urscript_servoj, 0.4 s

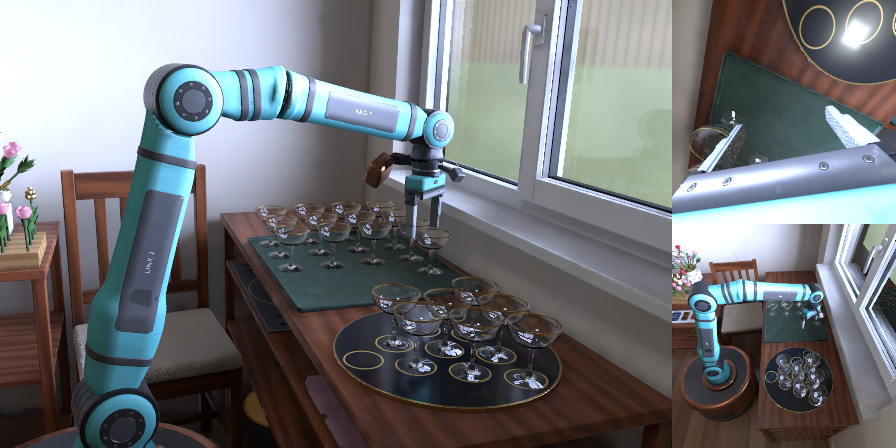R joints -45 10 92 0 79 -117, 551 490 926, 0 -1 -100, -31 -95 1, 110. Base. Camera 743 -934 1295, -26 93 -25, 96 28 3
servoj([-0.7868, 0.1707, 1.6021, -0.0057, 1.3725, -2.0407])
rq_move(0)
set_base([0.000, 0.000, 0.0000])

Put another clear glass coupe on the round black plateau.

servoj([-0.8848, 0.3100, 1.4430, -0.0012, 1.3856, -2.0395])
set_base([0.000, 0.000, 0.0002])
